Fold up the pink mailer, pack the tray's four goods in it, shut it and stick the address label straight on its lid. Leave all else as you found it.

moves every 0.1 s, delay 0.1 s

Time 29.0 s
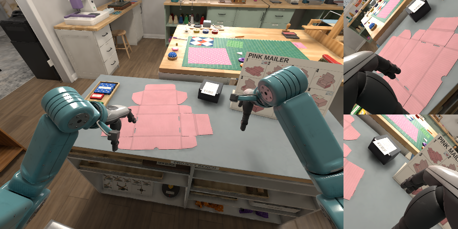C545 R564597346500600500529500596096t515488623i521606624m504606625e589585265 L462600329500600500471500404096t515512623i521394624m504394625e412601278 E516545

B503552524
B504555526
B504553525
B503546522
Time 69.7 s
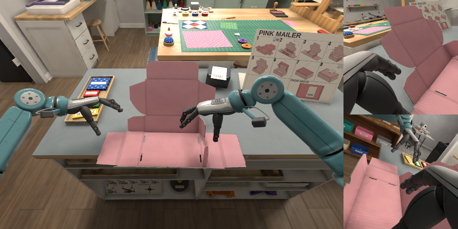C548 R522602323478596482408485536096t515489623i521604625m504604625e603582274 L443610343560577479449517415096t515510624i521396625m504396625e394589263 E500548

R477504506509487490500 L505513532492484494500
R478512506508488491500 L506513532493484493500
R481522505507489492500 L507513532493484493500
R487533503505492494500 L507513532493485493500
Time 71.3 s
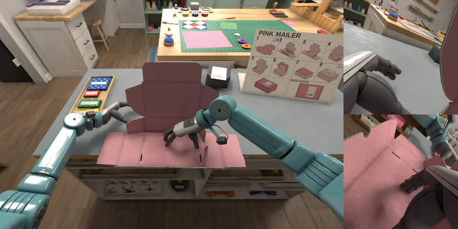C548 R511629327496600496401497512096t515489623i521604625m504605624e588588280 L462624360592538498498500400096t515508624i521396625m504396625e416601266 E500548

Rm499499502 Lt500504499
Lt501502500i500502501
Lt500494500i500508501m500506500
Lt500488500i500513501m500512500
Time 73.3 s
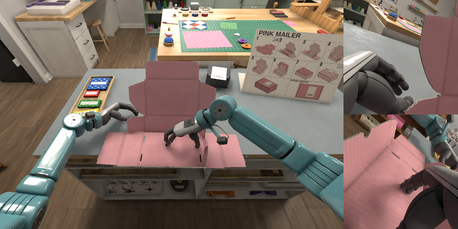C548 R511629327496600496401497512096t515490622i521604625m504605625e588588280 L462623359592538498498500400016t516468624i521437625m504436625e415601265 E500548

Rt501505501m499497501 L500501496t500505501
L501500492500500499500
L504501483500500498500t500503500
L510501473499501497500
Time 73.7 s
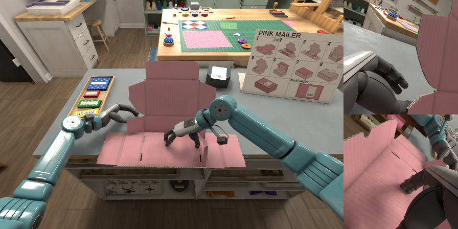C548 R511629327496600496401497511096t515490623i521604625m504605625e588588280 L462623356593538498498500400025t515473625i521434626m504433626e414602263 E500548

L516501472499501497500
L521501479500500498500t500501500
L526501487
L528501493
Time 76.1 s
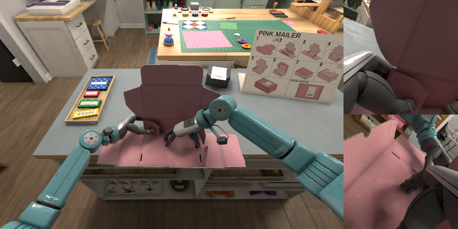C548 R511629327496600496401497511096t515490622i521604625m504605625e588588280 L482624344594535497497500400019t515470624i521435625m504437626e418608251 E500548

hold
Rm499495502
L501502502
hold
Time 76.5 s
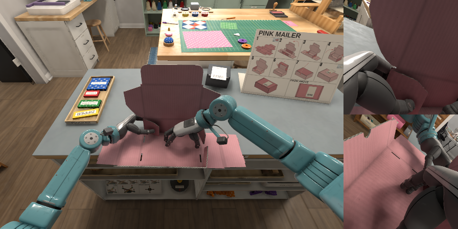C548 R511629327496600496401497511096t515490622i521604625m504605625e588588280 L482624344594535497497500400019t515470624i521435626m504437626e418608251 E500548

hold
hold
L494501498
L486501497i500501500
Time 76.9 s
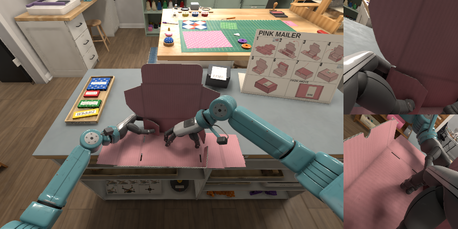C548 R511629327496600496401496511096t515490622i521604625m504605626e588588280 L482624344594535497497500400019t515470624i521435626m504437626e418608251 E500548

L480501498i500501500
L476500501t500501500i500500499m500499500
Rm499494501 L472500504t500502500i500499499m500499499
L468500506500500501500t500503500i500498500m500498500
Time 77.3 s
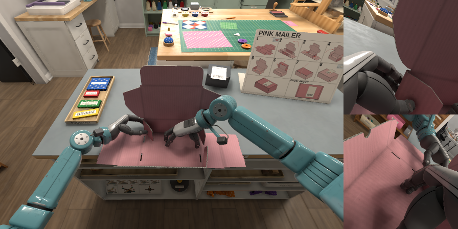C548 R511629327496600496401496511096t515490622i521604625m504605626e588588280 L473624343594535497497500400022t515471624i521433626m504435626e415608250 E500548

L464499507500500506500t500505500i500496500m500495500
L462499504500500511500t500510500i500491500m500489500
Rt501505501 L468500484500500507500t500514500i500488499m500486499
L476501462500500499500t500510500i500491500
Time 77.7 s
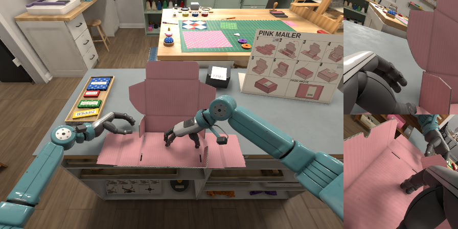C548 R511629327496600496401497511096t515490622i521604625m504605625e588588280 L458623344590544498497500400037t515479624i521426626m504427626e407604251 E500548

L480502450500500495500m500494500
L481502449500500494500
L483502449499500494500
L485501448499501495500
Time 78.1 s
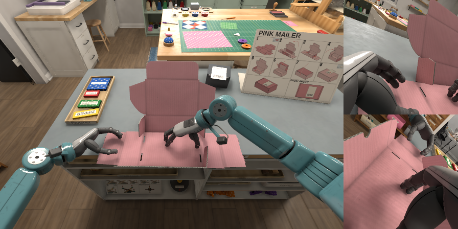C548 R511629327496600496401497511096t515490622i521604625m504605625e588588280 L449624323592538498498500400052t515487624i521419626m504419625e400603231 E500548

L490500447
L495499446
L501499446
L506499451
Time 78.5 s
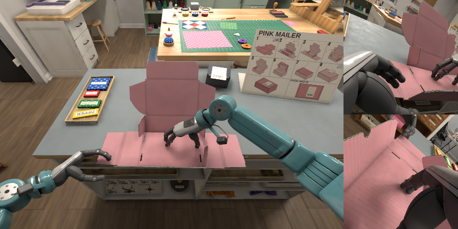C548 R511629327496600496401497511096t515490622i521604625m504605625e588588280 L445623300594535498498500400052t515487624i521419626m504419625e399599209 E500548

L521500467
Rm499494502 L535500486
L536500503500500499500
L527500515
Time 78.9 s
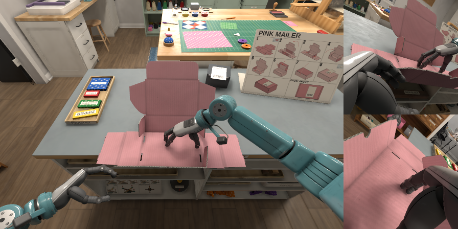C548 R511629327496600496401497511096t515490622i521604625m504605625e588588280 L455623288594535497497500400052t515487624i521419626m504419625e404596195 E500548

L514501523
L503501527
L501501528
Rm500494502 L505500528
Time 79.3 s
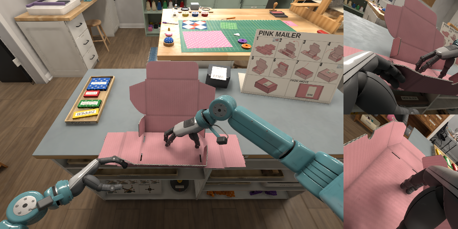C548 R511629327496600496401497511096t515490622i521604625m504605625e588588280 L461623297594534497497500400052t515487624i521420626m504419625e405600202 E500548

L509500527
L513501524i500498500
L519501518i500496500
Rm499494502 L523501511
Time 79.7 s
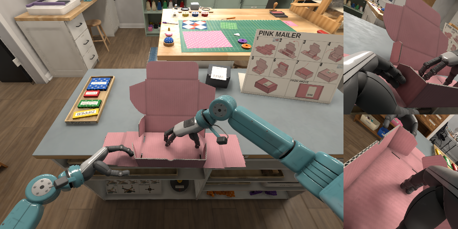C548 R511629327496600496401497511096t516490622i521604625m504605625e588588280 L465623307594534497497500400051t515487624i521422625m504419625e406604213 E500548

L526500505i500496500
L526500501
Rt500505501 L516500500
L505501501
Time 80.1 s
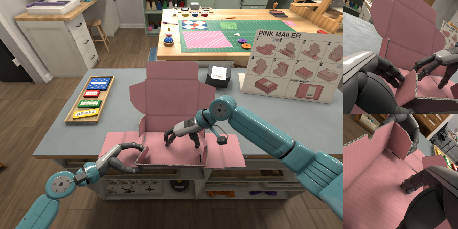C548 R511629327496600496401497511096t515490622i521604625m504605625e588588280 L476623309594534498498500400054t515487624i521417625m504419625e410607217 E500548

L501501501i500501500
Li500502500
hold
hold
hold
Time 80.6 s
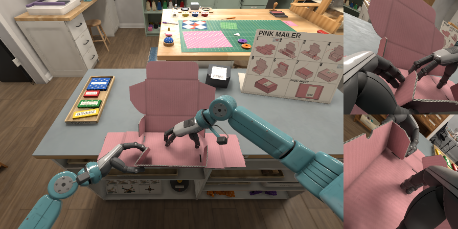C548 R511629327496600496401497511096t515490622i521604625m504605625e588588280 L476623309594534498498500400053t515487624i521418625m504419625e411608217 E500548

hold
Li500501500
hold
Li500502500
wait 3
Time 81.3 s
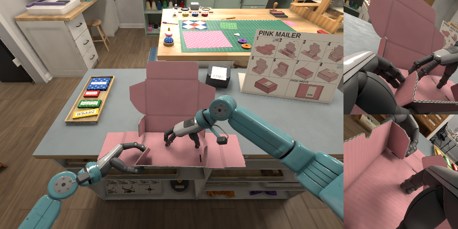C548 R511629327496600496401497511096t515490622i521604625m504605625e588588280 L476623309594534498498500400053t515487624i521419625m504419625e411608217 E500548

Rm499493501
hold
Lt500499500i500502500m500501500
L501501501t500493500i500507500m500507500
L502501502500499500500t500488500i500512500m500512500
L504501502t500497500i500502500m500500499
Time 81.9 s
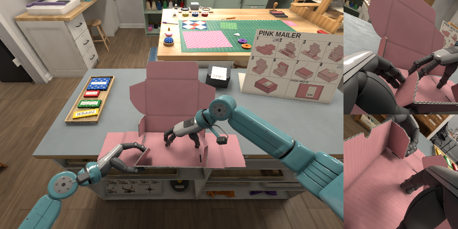C548 R511629327497600496401497511096t515490622i521604625m504605625e588588280 L476623309594534498497500400049t515486624i521422625m504421625e411608217 E500548

Rm499493502 L506500501t501494499i500500499m500497499
L507500501t501495499
L507500500t501489499i500507499m500505500
L506500500t501490499
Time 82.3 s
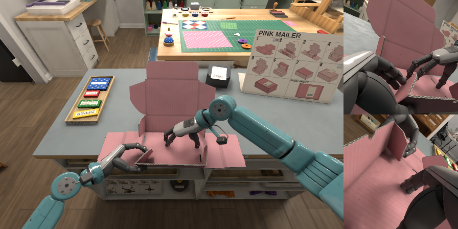C548 R511629327496600496401497511096t515490622i521604625m504604625e588588280 L478623309594534498498500400041t515480624i521425625m504423625e412608217 E500548

L505501500t502490499i500507500m500505500
L504501500t502490498i500507499m500504499
L504500500t502490498i500507499m500505499
Lt501490498i500507499
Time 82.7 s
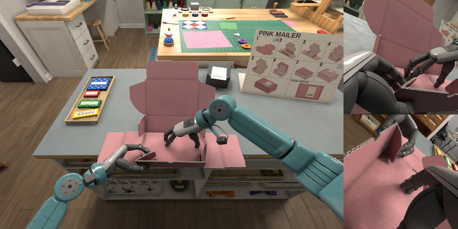C548 R511629327496600496401497511096t515490622i521604625m504604625e588588280 L480623309594534498498500400027t515473623i521432625m504429624e413609216 E500548

Lt501490498i500506499m500504500
Rm499494503 Lm500503500
Lt501496499i500502499
Lt501500501i500500501m500501501
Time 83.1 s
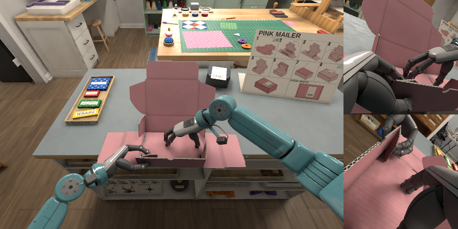C548 R511629327496600496401497511096t515490622i521604625m504604625e588588280 L481623308594534498498500400015t515466622i521438624m504434624e413609216 E500548

Rt500504501 L500501502t501501501i500499501
L496501503m501500500
Rm499494501 L490501505t500498499i500501499m500499499
L483501504t499499499i500500499m500498499
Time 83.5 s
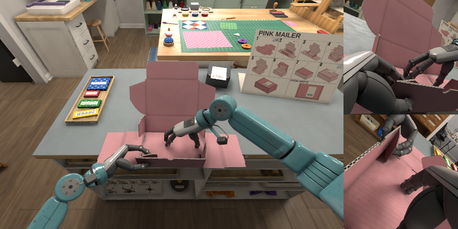C548 R511629327496600497401496511096t515490622i521604625m504604626e588588280 L480623309594534498498500400017t515469624i521437625m504435625e413609217 E500548

L477501502t499499499i500499500m499497500
L472501500t499499499i500498500m500497500
Rm500495501 L469501498t500502499i500495500m500495500
L465501497t500512501i500488501m500489501
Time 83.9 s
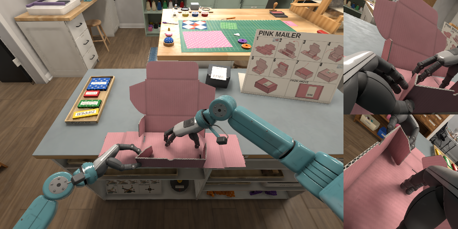C548 R511629327496600496401496511096t515490623i521604625m504604626e588588280 L472623309594534499499500400022t515471623i521436624m504432624e408606216 E500548

L462500496t500519501i500482501m500485501
L471499495505502502500t500521501i500480501m500482501
L485498495512503505500t500518500i500482500m500484500
L493498495516504506500m500490500
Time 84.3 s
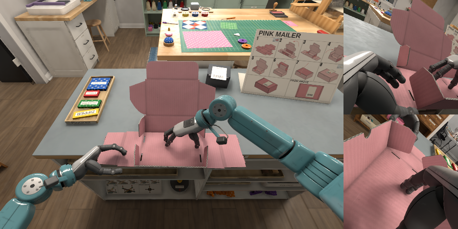C548 R511629327496600496401497511096t515490623i521604625m504604625e588588280 L457623307593536499497503400055t515488624i521418626m504416625e403602213 E500548

L495498495516504507500t501506500
L495498496516504507500
L495497496516505507500t500501500
L495497496517505506500
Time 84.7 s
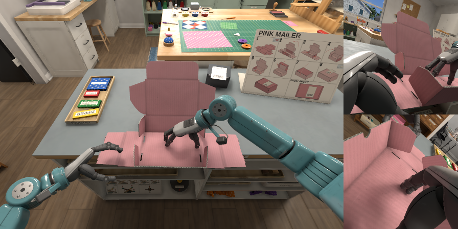C548 R511629327496600496401497511096t515490623i521604625m504604625e588588280 L454622305590544503490526404077t515499624i521407625m504407625e405603210 E500548

L494498495517504506500
L494498495516504507500
Rm499495502 L494498495516504507500
L494498496516504506500
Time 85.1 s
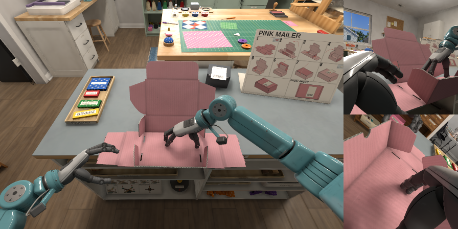C548 R511629327496600496401497511096t515490623i521604625m504604625e588588280 L452621303585551510481547414078t515499624i521407625m504407625e408604208 E500548

L495499495516504506500
L495499495517505507500
L494500495517505507500
L493500496516504506500
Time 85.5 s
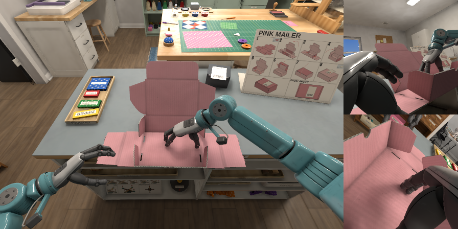C548 R511629327496600496401497511096t515490623i521604625m504604625e588588280 L449620301581556518471565430078t515499624i521407625m504407625e411605208 E500548

L493501496516503506500
L493503495517503506500
L493504495517503506500
L492507496517502505500
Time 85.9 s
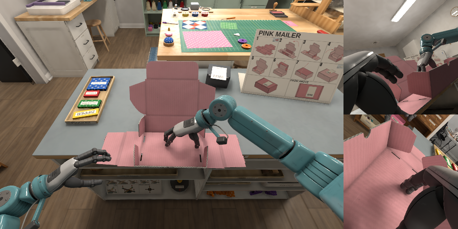C548 R511629327496600496401497511096t515490623i521604625m504604625e588588280 L446620299577557528461577450078t515499624i521407625m504407625e413606208 E500548

Rt501504501 L491511496517501504500
L489522497516499500500
L487535498514496497500
L486546500511493493500
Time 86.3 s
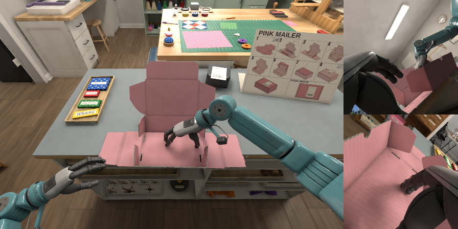C548 R511629327496600496401497511096t515490623i521604625m504604625e588588280 L442625297575552541457585471078t515499624i521407625m504407625e417608209 E500548

L487550502508491490500
L489545509506491491500
L491536518504493493500
L494522527502496496500
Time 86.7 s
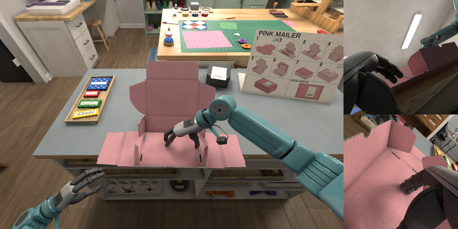C548 R511629327496600496401497511096t515490623i521604625m504604625e588588280 L436644299575535557472594479078t515499624i521407625m504407625e422612220 E500548

L498508532
L499490524499502501500
Rm500496501 L499474511499504501500
L501466503499507501500e495499482
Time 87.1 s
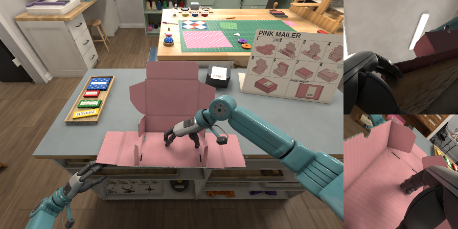C548 R511629327496600496401497511096t515490623i521604625m504604625e588588280 L435647310575530559476595481078t515499624i521407625m504407625e420612235 E500548

L504464502499509500500
L508465503500510500500
Rm499496502 L513467504500511499500
Rt500504501 L518469505500512499500
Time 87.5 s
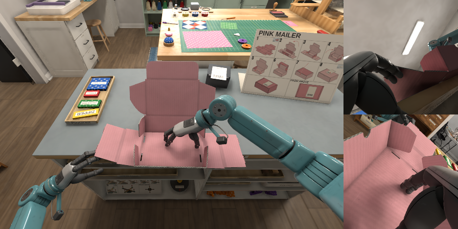C548 R511629327497600496401497511096t516490623i521604625m504604625e588588280 L437632310581532549473595483077t515499624i521407625m504407625e418611230 E500548

L522471505500513500500
L526475505500512500500
L528478505500511500500i500498500
L531481505500509501500
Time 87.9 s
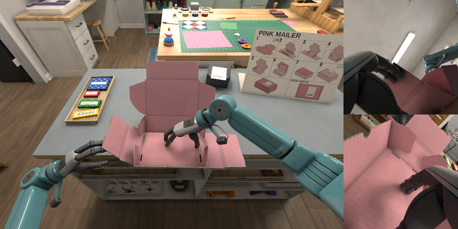C548 R511629327496600496401497511096t515490623i521604625m504604625e588588280 L446619311588532534470595488077t515499624i521408625m504407625e417611232 E500548

L533483505499508504500
L535486504497508508500i500498500
L535489505497507512500e495498507
L532494505497506512500
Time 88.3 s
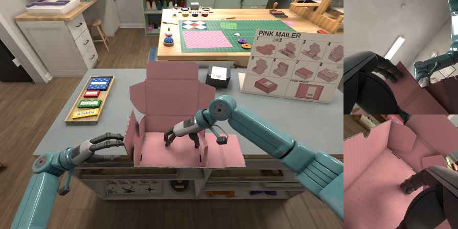C548 R511629327496600496401497511096t515491623i521604625m504604625e588588280 L460612312590538521463592491078t515499624i521407626m504407625e419612235 E500548

L528500504498505511500
L522505502498503512500
L516507501498501513500
L496502501499500504500
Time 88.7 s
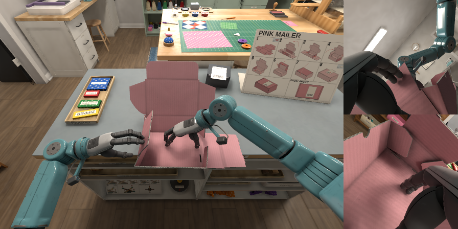C548 R511629327496600496401497511096t515491623i521604625m504604625e588588280 L472612313583554513446584491078t515499624i521406625m504407625e417611239 E500548

L474495501501498491500i501502500
Rm499496501 L466498499503496484500i501503500
L469505497504494483500
L468512497504492485500i500502500
